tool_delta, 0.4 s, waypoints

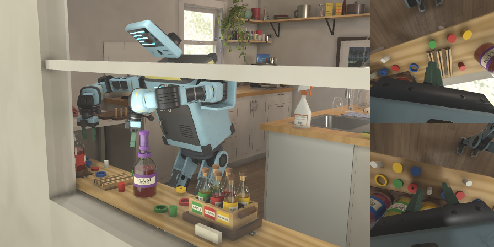R -530 458 2096, 3 99 9, 94 0 -35, 48. L -254 429 1823, -11 99 -3, 25 0 -97, 0. Base. Camera 599, 0 18 98, 100 0 0

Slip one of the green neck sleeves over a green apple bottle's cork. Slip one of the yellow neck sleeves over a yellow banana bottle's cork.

R513457506500501501500 L512497542500493500540 B500500500
